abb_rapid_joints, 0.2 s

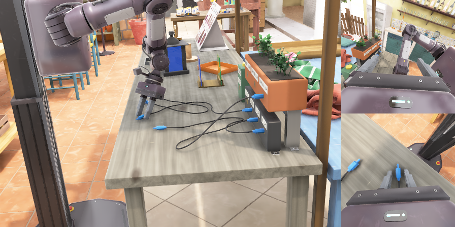R joints 106 10 -131 108 -68 31 144, 298 -132 816, -44 -30 -85, -56 83 0, 34. L joints 69 62 -39 110 -49 49 -91, 449 80 1235, -6 -98 -19, -98 2 18, 110. Torso joints 680. Base. Camera 152 -1510 1342, 17 92 -36, 98 -21 -8
T_ROB_R: MoveAbsJ [106.0,10.2,-131.4,108.4,-67.6,30.7,143.7], vmax, fine, tool0;
T_ROB_R: g_MoveTo 33.8;
T_ROB_L: MoveAbsJ [69.3,61.6,-39.2,109.8,-49.4,48.9,-90.7], vmax, fine, tool0;
T_ROB_L: g_MoveTo 110.0;
Set_torso [679.8];
Set_base [0.0,0.0,0.0];

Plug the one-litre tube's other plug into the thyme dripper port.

T_ROB_R: MoveAbsJ [106.0,10.3,-131.4,108.6,-67.5,30.3,144.1], vmax, fine, tool0;
T_ROB_R: g_MoveTo 0.0;
Set_base [-0.1,0.0,0.0];
